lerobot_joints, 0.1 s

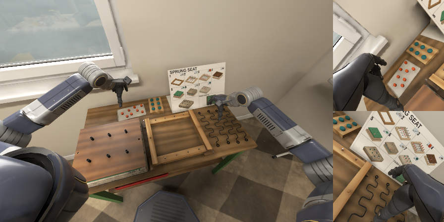R joints 43 67 -80 79 60 -58 8, 605 -165 166, 0 0 -100, 90 45 0, 96, tips 15 -12 123, 23 106 124, 6 106 125, -10 40 66, -22 39 60. L joints 69 78 -80 101 57 -72 39, 529 330 251, 0 0 -100, -99 -14 0, 72, tips 15 12 123, 15 -105 124, 6 -44 75, -10 -40 66, -21 -39 60. Torso joints 600. Base. Head 11 50. Camera 110 16 697, 63 13 -77, 19 -98 0
{"right_j1.pos": 42.5, "right_j2.pos": 67.0, "right_j3.pos": -79.9, "right_j4.pos": 79.4, "right_j5.pos": 60.2, "right_j6.pos": -58.2, "right_j7.pos": 8.5, "right_grip.pos": 100, "right_thumb_x.pos": 15.0, "right_thumb_y.pos": -12.3, "right_thumb_z.pos": 123.0, "right_index_x.pos": 23.2, "right_index_y.pos": 105.5, "right_index_z.pos": 124.3, "right_middle_x.pos": 5.9, "right_middle_y.pos": 106.3, "right_middle_z.pos": 125.3, "right_ring_x.pos": -9.8, "right_ring_y.pos": 40.3, "right_ring_z.pos": 66.2, "right_little_x.pos": -21.6, "right_little_y.pos": 38.9, "right_little_z.pos": 59.9, "left_j1.pos": 69.1, "left_j2.pos": 77.7, "left_j3.pos": -79.8, "left_j4.pos": 100.8, "left_j5.pos": 57.0, "left_j6.pos": -72.4, "left_j7.pos": 38.6, "left_grip.pos": 75, "left_thumb_x.pos": 15.1, "left_thumb_y.pos": 12.3, "left_thumb_z.pos": 123.0, "left_index_x.pos": 15.0, "left_index_y.pos": -105.4, "left_index_z.pos": 123.6, "left_middle_x.pos": 6.1, "left_middle_y.pos": -43.7, "left_middle_z.pos": 74.7, "left_ring_x.pos": -9.7, "left_ring_y.pos": -40.3, "left_ring_z.pos": 66.4, "left_little_x.pos": -21.2, "left_little_y.pos": -38.7, "left_little_z.pos": 60.2, "t1.pos": 600.2, "forward.pos": 0.0, "left.pos": 0.0, "turn_left.pos": 0.0, "pan.pos": 11.2, "tilt.pos": 49.8}

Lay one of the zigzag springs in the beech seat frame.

{"right_j1.pos": 42.5, "right_j2.pos": 67.5, "right_j3.pos": -79.4, "right_j4.pos": 79.7, "right_j5.pos": 60.5, "right_j6.pos": -58.9, "right_j7.pos": 8.6, "right_grip.pos": 100, "right_thumb_x.pos": 14.9, "right_thumb_y.pos": -12.0, "right_thumb_z.pos": 123.1, "right_index_x.pos": 22.6, "right_index_y.pos": 105.6, "right_index_z.pos": 124.3, "right_middle_x.pos": 5.5, "right_middle_y.pos": 106.3, "right_middle_z.pos": 125.3, "right_ring_x.pos": -9.8, "right_ring_y.pos": 40.4, "right_ring_z.pos": 66.2, "right_little_x.pos": -21.4, "right_little_y.pos": 38.9, "right_little_z.pos": 60.2, "left_j1.pos": 69.0, "left_j2.pos": 78.2, "left_j3.pos": -79.2, "left_j4.pos": 100.8, "left_j5.pos": 57.6, "left_j6.pos": -73.0, "left_j7.pos": 38.5, "left_grip.pos": 75, "left_thumb_x.pos": 15.0, "left_thumb_y.pos": 12.0, "left_thumb_z.pos": 123.1, "left_index_x.pos": 15.4, "left_index_y.pos": -105.7, "left_index_z.pos": 124.2, "left_middle_x.pos": 6.1, "left_middle_y.pos": -43.4, "left_middle_z.pos": 74.7, "left_ring_x.pos": -9.7, "left_ring_y.pos": -40.4, "left_ring_z.pos": 66.3, "left_little_x.pos": -21.1, "left_little_y.pos": -38.6, "left_little_z.pos": 60.3, "t1.pos": 574.2, "forward.pos": 0.0, "left.pos": 0.0, "turn_left.pos": 0.0, "pan.pos": 11.2, "tilt.pos": 49.9}
